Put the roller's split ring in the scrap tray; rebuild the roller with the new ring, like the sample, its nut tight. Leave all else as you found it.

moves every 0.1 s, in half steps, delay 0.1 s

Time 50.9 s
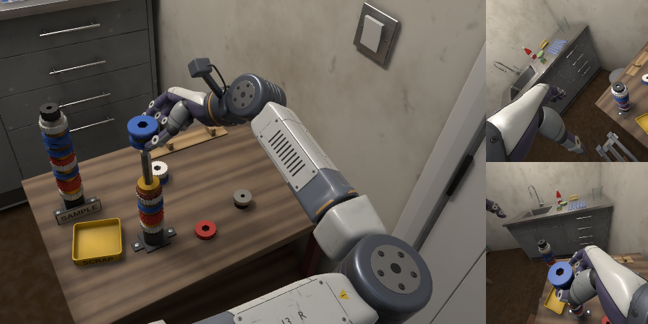C542 R467628406429566475467500594030t514516624i516576626m506545563r490542556l478542550e548612323 L386600403500600500526500403096t515512623i521394624m504394625r487393622l472396602e332584330

R512498534
R520496563
R527500582500498500500
R525518576
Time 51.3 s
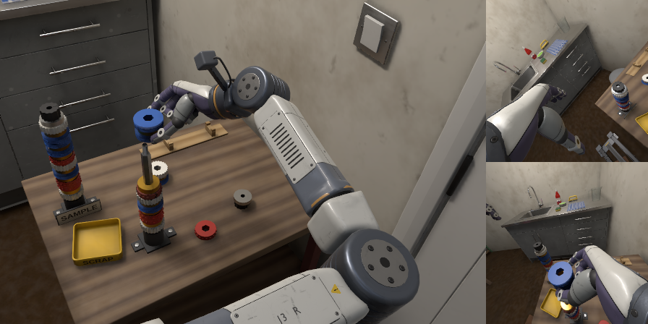C542 R470627415429566475467500594030t514516624i516576626m506545563r490542556l478542550e542616332 L386600403500600500526500403096t515512623i521394624m504394625r487393622l472396602e332584330

R520540561
R513570536t503518497i501482496r500501500
R505594515
R502608506
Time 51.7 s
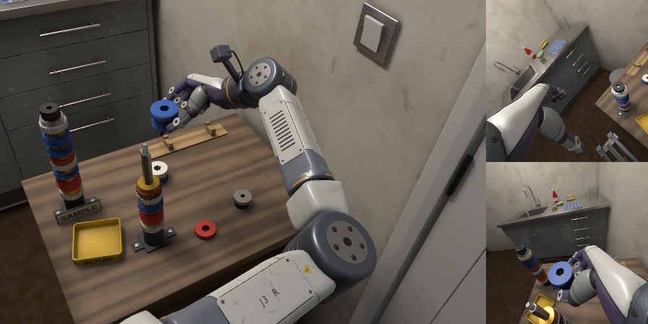C542 R474635426429566474466500594030t514516624i515576626m506545563r490543556l478542550e536620338 L386600403500600500526500403096t515512623i521394624m504394625r487393622l472396602e332584330

R502610506e490534497
R502610506e486534503
R501608504
R501608504500498500500
